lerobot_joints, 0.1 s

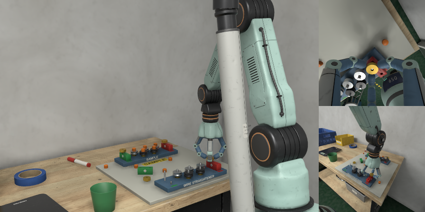R joints 12 5 133 3 35 149, 312 -69 59, 0 0 -100, -96 -27 0, 30, tips 0 -23 132, 19 11 132, -20 11 132. Torso joints 271. Base. Camera -599 803 509, 80 -57 -19, -58 -81 -2
{"j1.pos": 12.2, "j2.pos": 4.7, "j3.pos": 132.8, "j4.pos": 3.4, "j5.pos": 34.8, "j6.pos": 149.2, "grip.pos": 21, "thumb_x.pos": 0.0, "thumb_y.pos": -22.9, "thumb_z.pos": 131.9, "index_x.pos": 19.4, "index_y.pos": 11.4, "index_z.pos": 132.3, "middle_x.pos": -20.3, "middle_y.pos": 10.9, "middle_z.pos": 132.4, "t1.pos": 271.1, "forward.pos": 0.0, "left.pos": 0.0, "turn_left.pos": 0.0}

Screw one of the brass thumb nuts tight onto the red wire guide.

{"j1.pos": 12.2, "j2.pos": 4.6, "j3.pos": 132.6, "j4.pos": 3.1, "j5.pos": 35.1, "j6.pos": 123.4, "grip.pos": 21, "thumb_x.pos": 0.0, "thumb_y.pos": -22.6, "thumb_z.pos": 131.9, "index_x.pos": 19.5, "index_y.pos": 11.4, "index_z.pos": 132.2, "middle_x.pos": -19.8, "middle_y.pos": 11.1, "middle_z.pos": 132.2, "t1.pos": 271.1, "forward.pos": -0.2, "left.pos": -0.2, "turn_left.pos": 0.0}
